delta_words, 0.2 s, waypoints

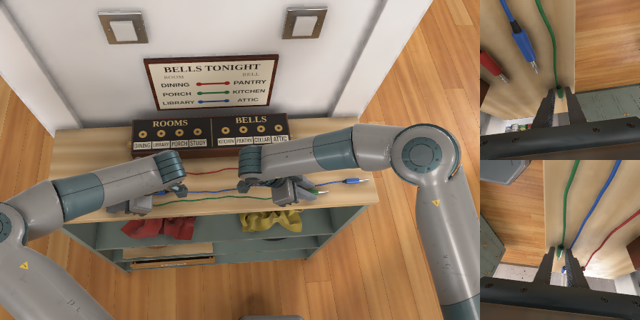R 230 938 357, 64 76 6, -8 -1 100, 24. L -291 940 316, -64 77 -4, 7 0 -100, 24. Base. Camera 957, 4 90 43, 100 -4 0

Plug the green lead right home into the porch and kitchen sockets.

R down 2 tipaway 0 close 1 L right 0 tipaway 0 B500500500
